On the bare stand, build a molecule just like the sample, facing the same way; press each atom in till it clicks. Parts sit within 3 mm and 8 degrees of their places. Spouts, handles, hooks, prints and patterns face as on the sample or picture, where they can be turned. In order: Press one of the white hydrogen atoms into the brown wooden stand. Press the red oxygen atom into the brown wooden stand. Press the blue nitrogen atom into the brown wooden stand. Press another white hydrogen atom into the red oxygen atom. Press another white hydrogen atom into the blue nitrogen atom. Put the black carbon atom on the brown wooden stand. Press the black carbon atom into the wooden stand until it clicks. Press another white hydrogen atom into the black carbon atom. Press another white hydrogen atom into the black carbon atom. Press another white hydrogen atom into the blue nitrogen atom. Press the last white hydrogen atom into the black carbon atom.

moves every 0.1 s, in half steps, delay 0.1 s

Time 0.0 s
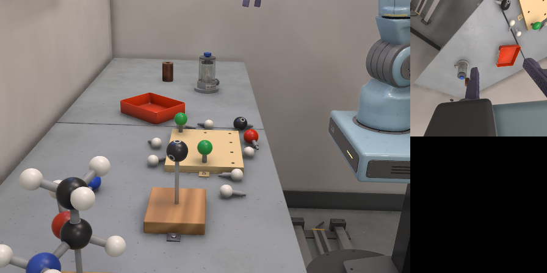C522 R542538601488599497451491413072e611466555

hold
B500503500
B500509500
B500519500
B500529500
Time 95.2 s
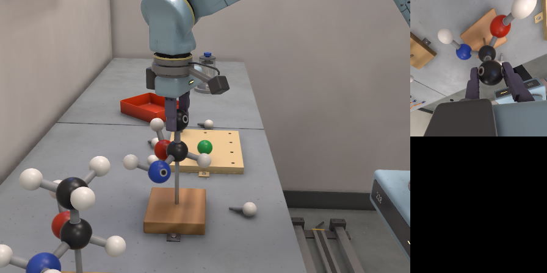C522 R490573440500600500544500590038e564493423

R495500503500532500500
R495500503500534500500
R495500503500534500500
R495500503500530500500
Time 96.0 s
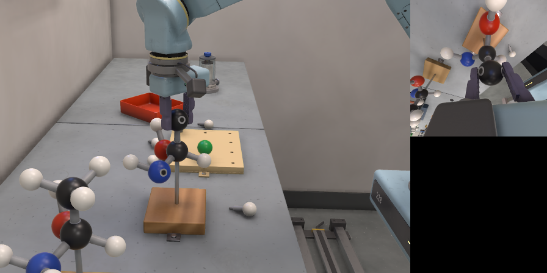C522 R488573441500600500573500568038e562496420

R500500500499500502510
hold
R500500500500500500500
hold
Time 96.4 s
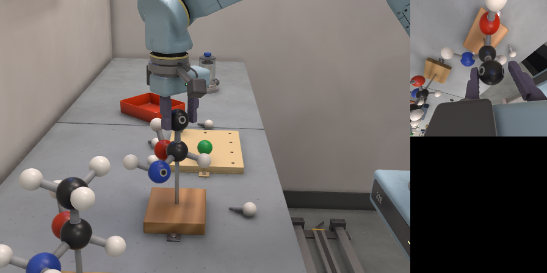C522 R488573441499600500573501568049e563496420

R498500499
R497498497
R495496494
R497482497
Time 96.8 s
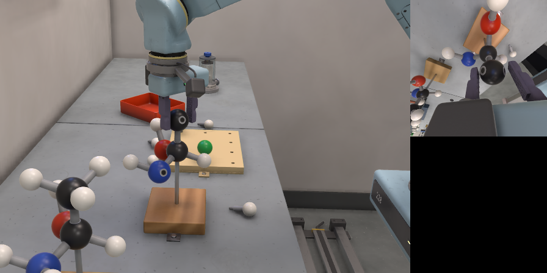C522 R488572441499600500573500568049e562496420

R500468500
R502458501
R500458500500500500480
R505470506e510492501
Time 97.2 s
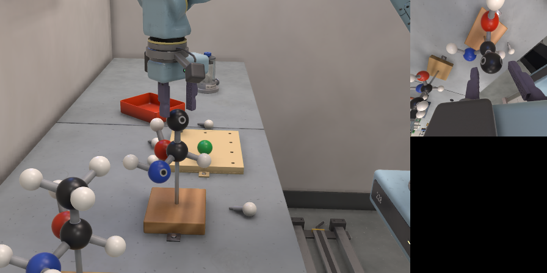C522 R488564440499600500573501568048e564494421

R511488512500500500461
R517498513
R518502518500500500474
R513504514
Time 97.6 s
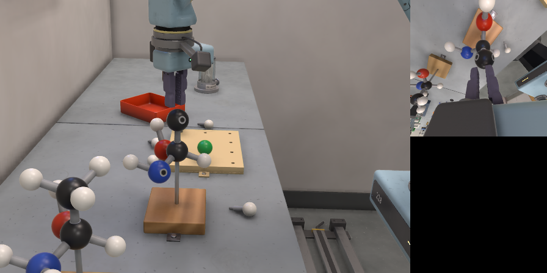C522 R491563444499600500573501568000e567491421

R508506509
hold
hold
hold
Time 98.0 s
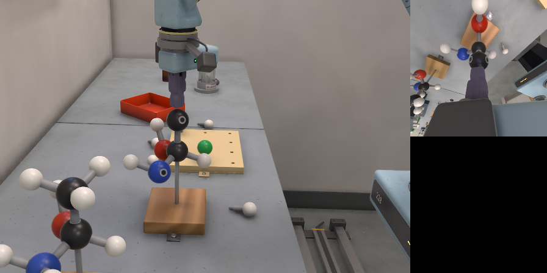C522 R492564445499600500573501568000e567491422

R500506500
R500510500501500498500
R500514500
R500514500
R502516501
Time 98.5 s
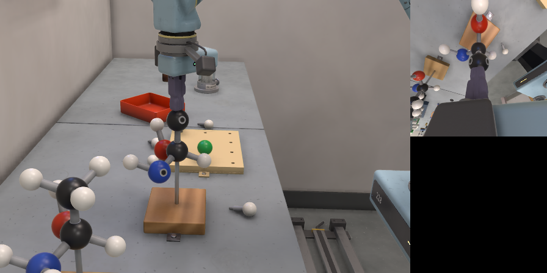C522 R492565445500600500573500569000e567492422

R500522500
R500526500
R500530500
R500532500
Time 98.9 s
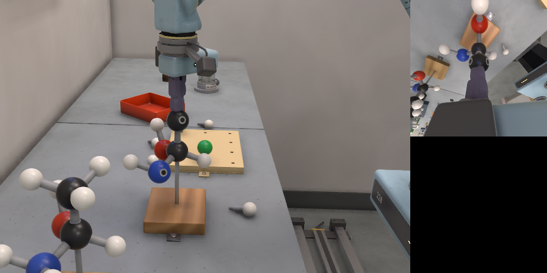C522 R492565445499600500573501568000e566492422

R500534500
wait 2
R500540500
R502546501501500496500
R502546501
hold
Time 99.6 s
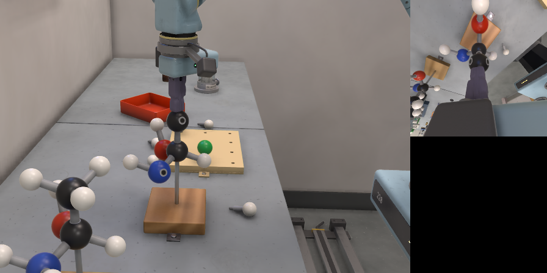C522 R492566445499600500573501568000e566492422

hold
R502534501502500494500
R502520501504500493500
R502504501
R500490500
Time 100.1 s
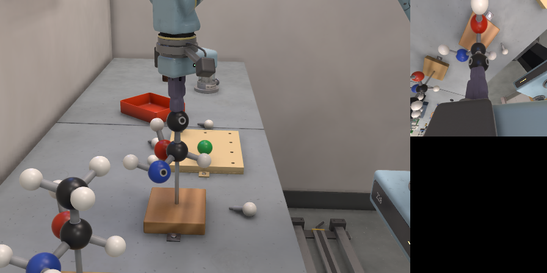C522 R492566445501600501573498569000e566492422

R499488502
hold
hold
hold
R500488506499494502536
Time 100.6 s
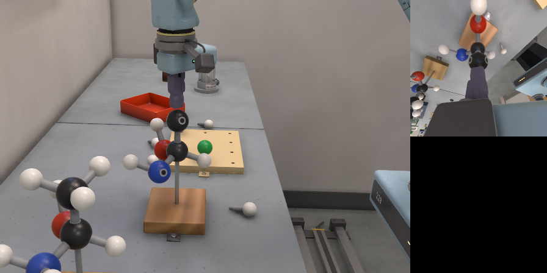C522 R492564445502600501573498568000e566492422

R497480516499488504500
R494480529500480506500
R489492538502474507500
R485506544502470509500
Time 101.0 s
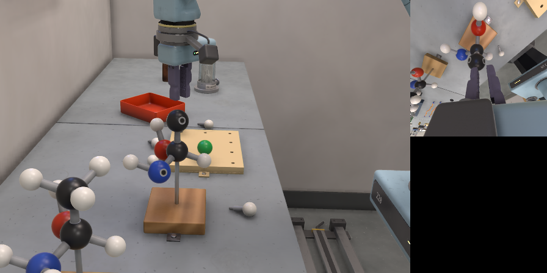C522 R491561449498600502565500576027e567489426

R484518549499466510500
R484526549499466510500
R488530549501466511500
R490534547501466513500e489500530
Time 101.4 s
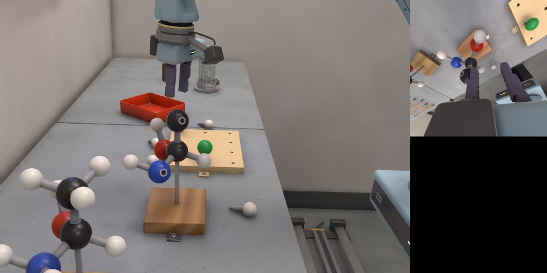C522 R488565460491600501544504590036e565489434

R490534547501466513500
R493536546501466511500
R495538544501466511500
R496538543501466513500
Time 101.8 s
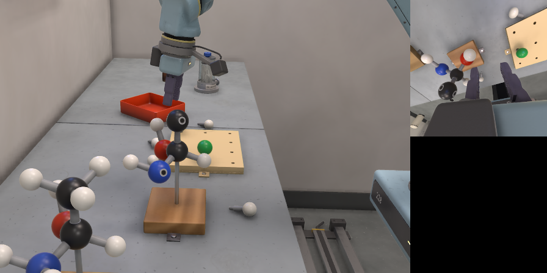C522 R486572470483598498519505598036e563489442

R498540543501466513500
R498542543501466511500
R498544541501466511500
R498546541501466511500
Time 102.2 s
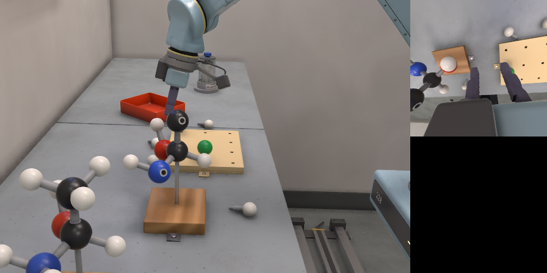C522 R486581479476597493492505600036e560490454

R498546541499466510500
R495548540499466510500
R493548540501466513500
R492550535501466513500
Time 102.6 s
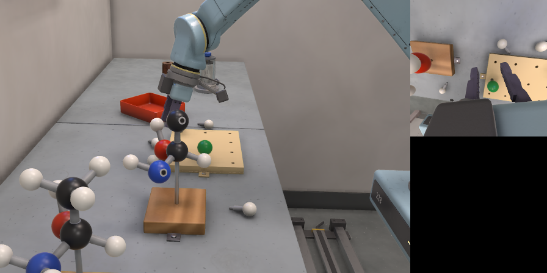C522 R485592488471595487467503594036e557495468

R492550535501468511500
R491548533501470511500
R490544528499472510500
R491536518500480508500e485530537
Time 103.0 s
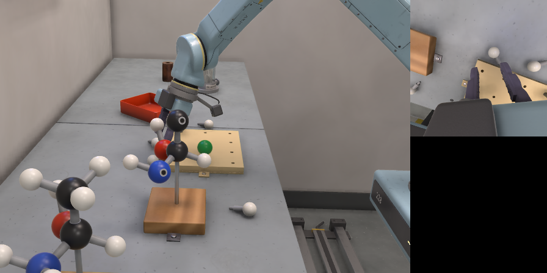C522 R483602495467592480445499584036e555502482

R491530508501488504500e487522517
R496516501
R499506502500498500500
hold
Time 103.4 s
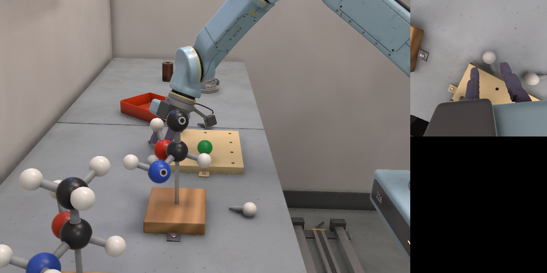C522 R482607497467592478438497579036e553505484

hold
R494512500
R490522499
R486532498
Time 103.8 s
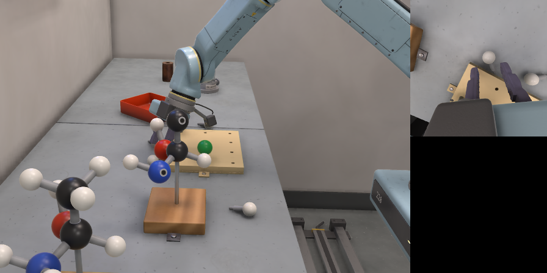C522 R481609497467592477438497579036e551507485

R484534497
R487532496
R489524495
R492514498
